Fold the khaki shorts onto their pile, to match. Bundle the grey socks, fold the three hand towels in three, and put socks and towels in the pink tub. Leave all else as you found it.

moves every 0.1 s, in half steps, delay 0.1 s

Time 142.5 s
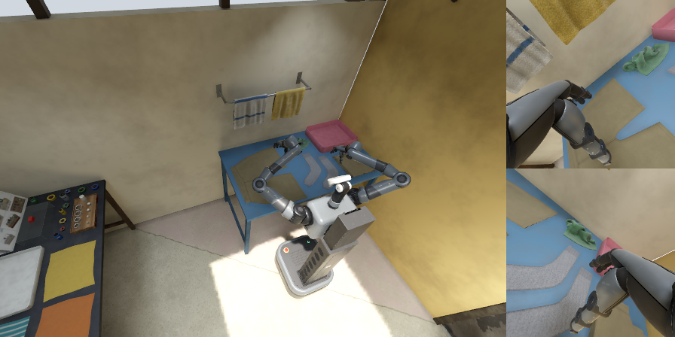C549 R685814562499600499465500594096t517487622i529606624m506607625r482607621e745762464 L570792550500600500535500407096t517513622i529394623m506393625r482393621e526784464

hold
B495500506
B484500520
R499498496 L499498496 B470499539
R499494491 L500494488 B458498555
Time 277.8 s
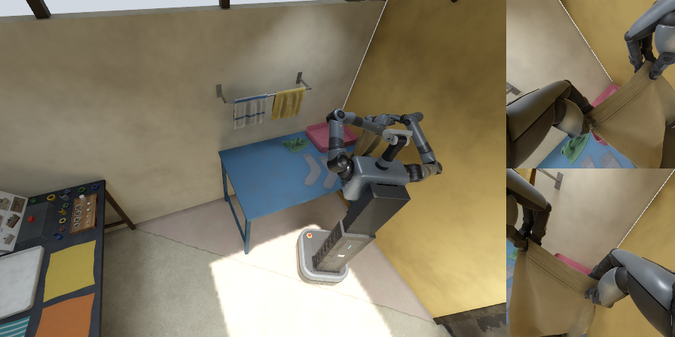C549 R763756593473595515468477592002t512537623i524552625m506558627r487547621e808761489 L728754584503598521508521403000t514458622i524448625m506446627r487452621e639700533

R509516473502496496500 L504518469503498501500
R509516473503496498500 L502518470503498501500
R507516474503496498500 L501520468503498501500
R507518474502496496500 L501520468
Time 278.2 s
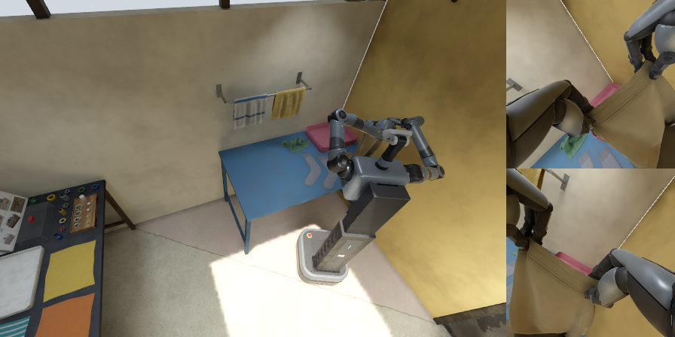C549 R764760587474595517465475590002t512537623i524552625m506558627r487547621e809764483 L730758578503597523510523403000t514458622i524448625m506446627r487452621e641700533

R508518476502496496500 L500520471502498499500
R508518476502496496500 L501520473502496499500
R506518477502496496500 L500522471
R506518477502494496500 L500522471501498502500
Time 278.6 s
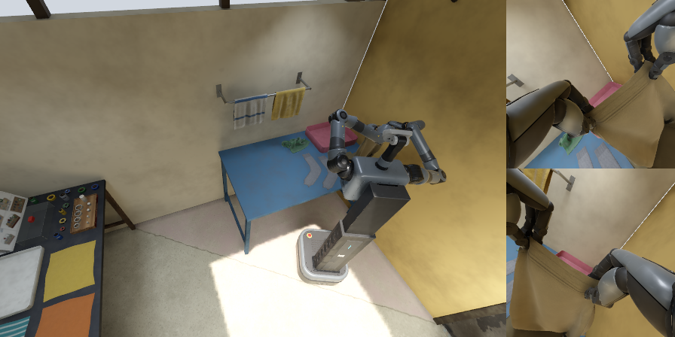C549 R766764582476595518462474589002t512537623i524552625m506558627r487547621e810767476 L731762572504597525512524404000t514458622i524448625m506446627r487452621e643701533

R506520477 L500524471503498501500e515500497
R506520477501496497500 L501524473
R506520477502496496500 L501522473500498500500
R505520478502496496500 L499524472500496500500
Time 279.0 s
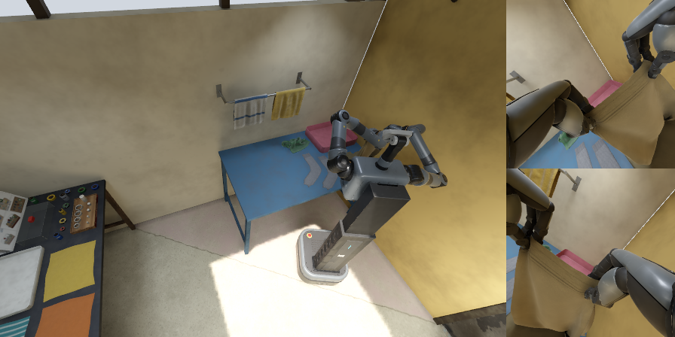C549 R766769577476595518459473587002t512537623i524552625m506558627r487547621e811769471 L732768566503596527513526404000t514458622i524448625m506446627r487452621e646702533

R505522478502494496500 L500526474503496501500
R506520480502494496500 L501524476
R505518485 L499520479500498500500
R504512488501498497500 L496516483
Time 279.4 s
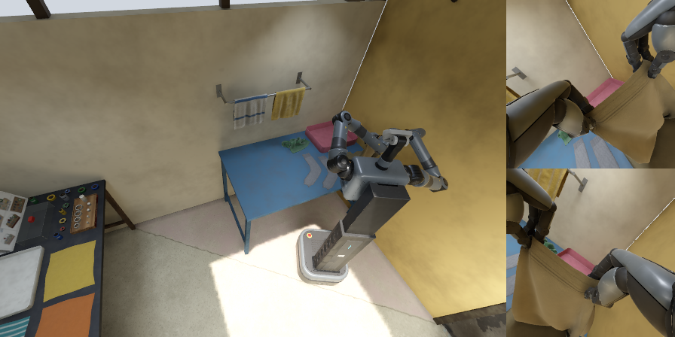C549 R767773573478595520456472585002t512537623i524552625m506558627r487547621e810772465 L733773561503596528515527405000t514458622i524448625m506446627r487452621e650704533

hold
hold
hold
L496500498
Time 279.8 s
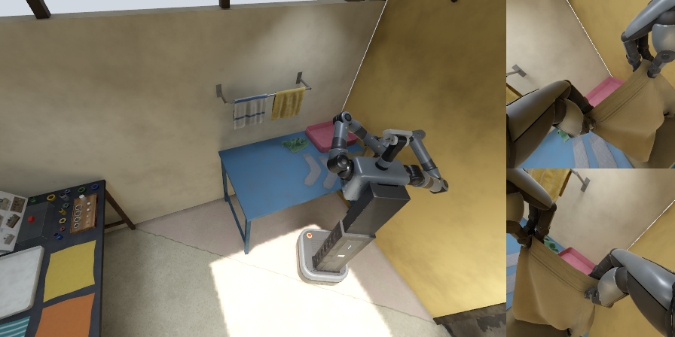C549 R767775571478596520455472585002t512537623i524552625m506558627r487547621e810773463 L733775559504596528516527405000t514458622i524448625m506446627r487452621e650705534

hold
hold
hold
hold
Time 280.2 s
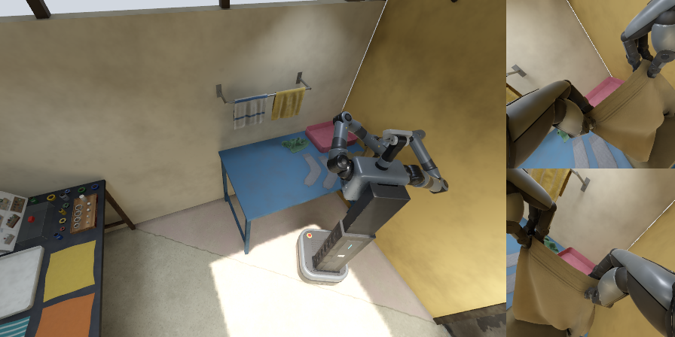C549 R767775571478596520455472585002t512537623i524552625m506558627r487547621e810773463 L734775559504596528516527405000t514458622i524448625m506446627r487452621e651705534

R502500499
hold
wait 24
R499498491 L491500489
R496498483 L488500482
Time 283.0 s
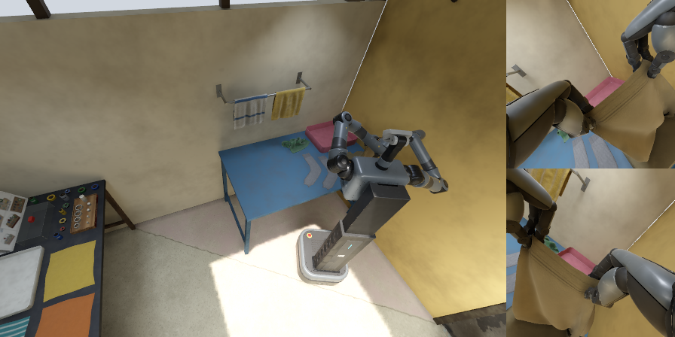C549 R767775571478596520455472585002t512537623i524552625m506558627r487547621e810773463 L733775559504596528516527405000t514458622i524448625m506446627r487452621e651705534

R494498473 L487500473
R494500468 L485500467e499490496
R496502472 L489500469
R499502477 L493502474
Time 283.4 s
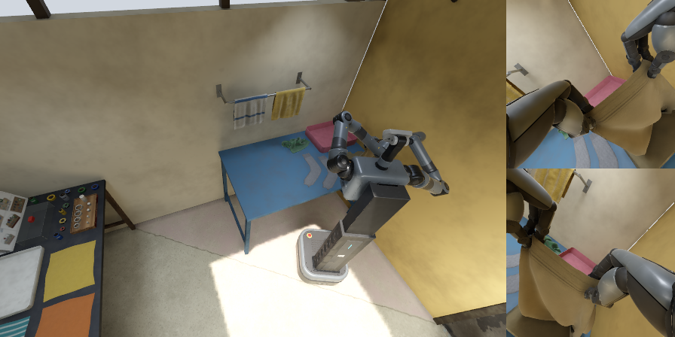C549 R766775566478596520455472585002t512537623i524552625m506558627r487547621e810774459 L732775553504596528516527405000t514458622i524448625m506446627r487452621e650704533

R504508481499500498500 L497510481
R507514486498500497500 L499516484498500501500
R508522487 L500524486497500499500
R507528488496498498500 L501530487497500499500
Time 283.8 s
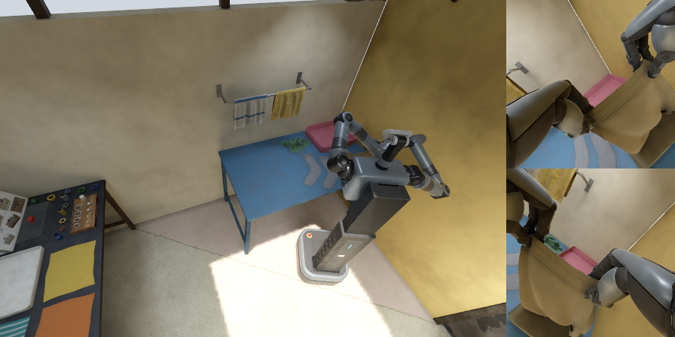C549 R766778562479596519455473585002t512537623i524552625m506558627r487547621e809775455 L732778550504596527516526405000t514458622i524448625m506446627r487452621e652704533

R506532491 L500534488496500501500
R507534493497500499500 L499534491
R506534498496500498500 L499534496496500501500
R506530501495500496500 L499530498494500499500e504508502
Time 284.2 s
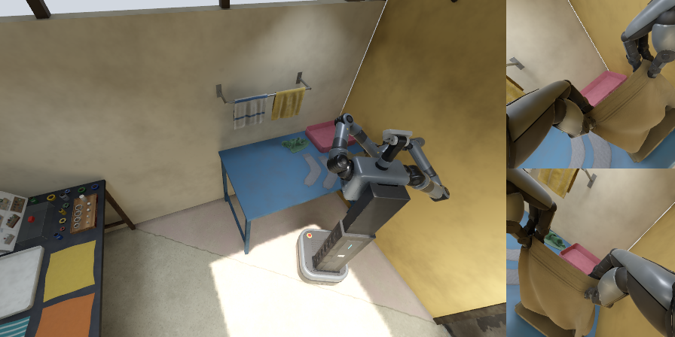C549 R767785560479596517454475586002t512537623i524552625m506558627r487547621e808777451 L733785548504597525517524404000t514458622i524448625m506446627r487452621e654708534

R505528504495498496500 L497528502494500499500e499506503
R503528505495498496500 L495528503494500499500
R504526509493500497500 L496528505494498499500
R503526512493500497500 L495530508492498498500
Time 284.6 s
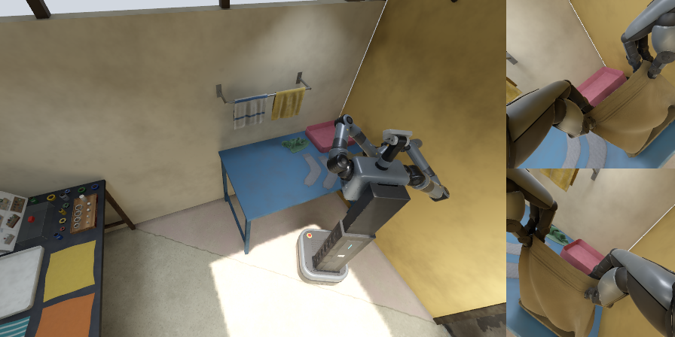C549 R767792561481597513453480586002t512537623i524552625m506558627r487547621e808777452 L733791549506598521517520404000t514458622i524448625m506446627r487452621e655711535

R504526517495498496500 L496530512492500498500
R504524517495498496500 L495526515494500499500
R503520515495500496500 L494522513494498499500
R503514512495500496500 L494516509
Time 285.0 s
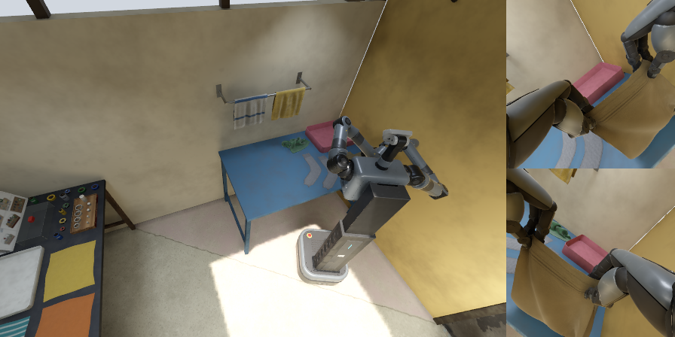C549 R767797564482598508452484586002t512537623i524552625m506558627r487547621e808777456 L734797552507598517518515403000t514458622i524448625m506446627r487452621e654715537

R502506506 L495508503
hold
hold
hold
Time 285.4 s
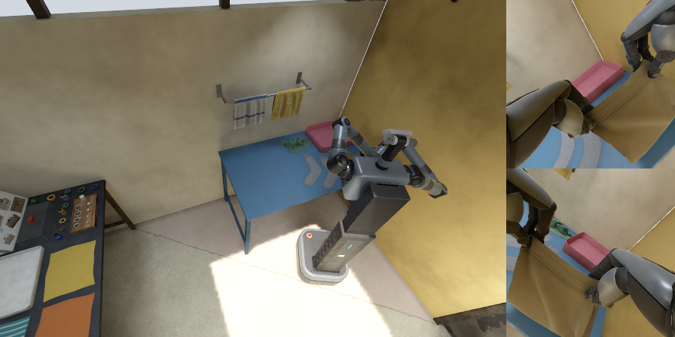C549 R767799566483598506452486587002t512537623i524552625m506558627r487547621e808777458 L734799553508598516519514403000t514458622i524448625m506446627r487452621e654716537

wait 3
R504500499
hold
R502500503 L493502500498500501500
R500504512499500498500 L491506508497500499500
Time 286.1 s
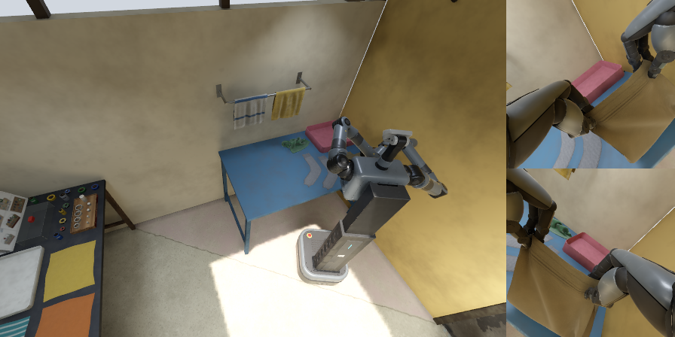C549 R767799566483598506452486587002t512537623i524552625m506558627r487547621e808777458 L734798553508598516519514403000t514458622i524448625m506446627r487452621e654716537

R498508523495500496500 L490510521494500499500
R494514535492498495500 L486518533491500497500
R492520543490498495500 L483522540488500496500e474508507
R491522544490500495500 L482524543489500498500
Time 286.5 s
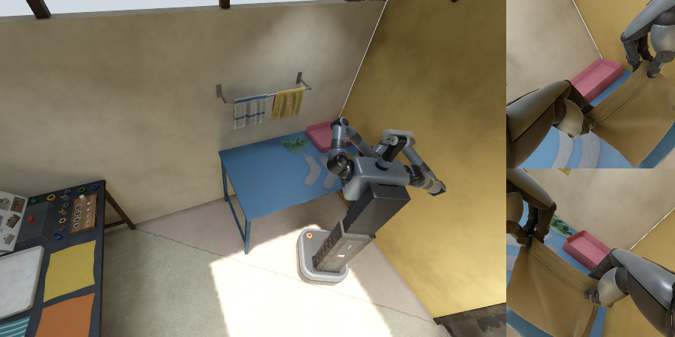C549 R766801570484599503451490587002t512537623i524552625m506558627r487547621e808776464 L733801557509599512519510402000t514458622i524448625m506446627r487452621e651718538

R492522543490500495500 L481526541489500498500
R493524540492500495500 L482528538491500497500
R493524540492500495500 L484528537491500497500
R493528538492500495500 L484530537492498498500
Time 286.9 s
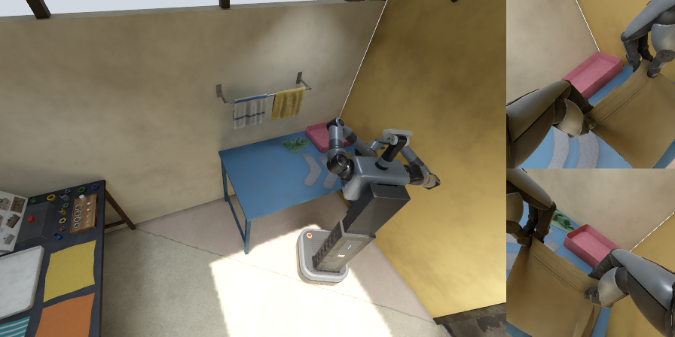C549 R763807579487599495451498587002t512537623i524552625m506557627r487547621e805776476 L730806565512599504519502402000t514458622i524448625m506446627r487452621e646721540

R493528538495500496500 L484530537494500499500
R493530538498500497500 L482532535494500499500e492514503
R493530538498500497500 L482534535
R493530538496500498500 L484534534496500498500
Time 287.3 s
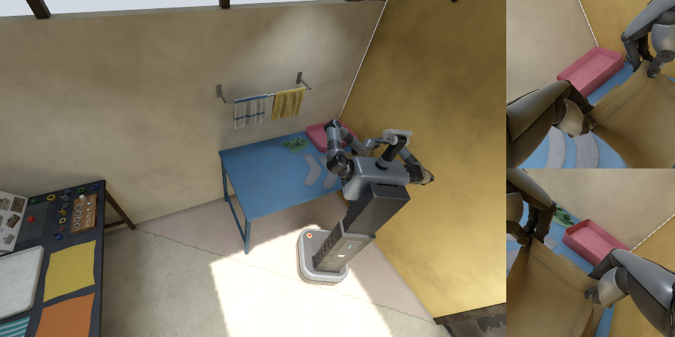C549 R761813587489599491451503587002t512537623i524552625m506557627r487547621e801778485 L727813574514599499520497402000t514458622i524448625m506446627r487452621e643725541

R494532535496500498500 L483534533494500499500
R494534535495500496500 L481538534494500499500
R495532532 L485536531
R498526525498500497500 L486530523497500499500
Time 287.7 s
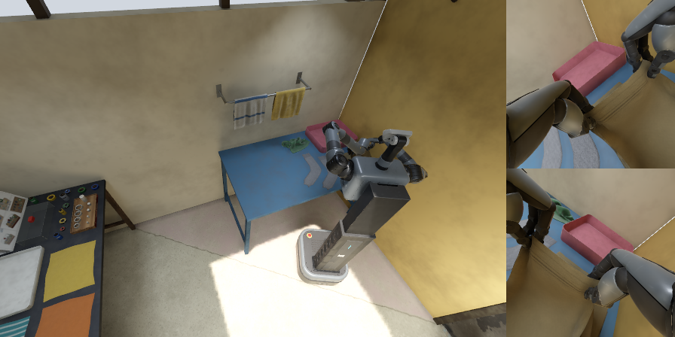C549 R758821595490599487451507587002t512537623i524552625m506557627r487547621e795779494 L725820581515599496520493402000t514458622i524448625m506446627r487452621e642730541

R500518514 L490520514497500499500
R503506508 L492510505
R504500502
R506498498 L496500498
